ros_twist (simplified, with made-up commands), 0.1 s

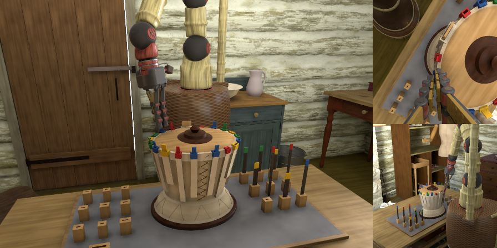R 391 -344 288, 16 11 -98, 92 33 18, 2. Base. Camera 1141 -642 551, -84 44 -32, 47 88 0

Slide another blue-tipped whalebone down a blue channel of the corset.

twist: {linear: {x: -0.003, y: -0.003, z: 0.005}, angular: {x: 0.00, y: 0.00, z: 0.00}}
gripper: {position: 0.013}
cmd_vel: {linear: {x: 0.000, y: 0.000}, angular: {z: 0.00}}
